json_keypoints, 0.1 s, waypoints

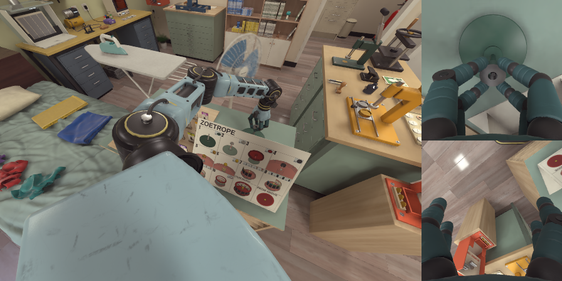R 418 -216 404, 0 0 -100, 0 100 0, 112, tips 19 -66 131, 19 66 131, -19 66 131, -19 -66 131. L 559 364 107, 0 0 -100, -3 -100 0, 10, tips 19 14 130, 19 -12 131, -19 -11 131, -19 14 131. Base. Head 59 54. Camera 92 63 670, 30 50 -81, 85 -52 0
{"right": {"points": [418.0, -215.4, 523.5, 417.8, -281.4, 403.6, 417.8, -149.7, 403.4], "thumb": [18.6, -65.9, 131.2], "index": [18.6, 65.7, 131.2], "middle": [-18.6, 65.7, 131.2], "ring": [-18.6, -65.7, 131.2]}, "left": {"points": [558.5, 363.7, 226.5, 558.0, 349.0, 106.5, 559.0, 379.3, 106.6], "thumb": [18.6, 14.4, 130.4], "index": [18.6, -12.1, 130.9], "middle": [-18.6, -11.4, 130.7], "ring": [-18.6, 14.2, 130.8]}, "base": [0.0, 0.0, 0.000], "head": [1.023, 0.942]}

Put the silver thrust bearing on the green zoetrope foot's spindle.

{"right": {"points": [417.9, -214.5, 523.6, 417.8, -280.6, 403.7, 417.8, -148.9, 403.5]}, "left": {"points": [557.7, 364.0, 213.7, 558.1, 354.2, 93.7, 558.5, 374.2, 93.7], "thumb": [18.6, 8.4, 128.7], "index": [19.6, -2.2, 126.9], "middle": [-17.6, -1.4, 126.7], "ring": [-17.6, 5.0, 127.6]}, "base": [0.1, -0.2, -0.001], "head": [1.021, 0.941]}
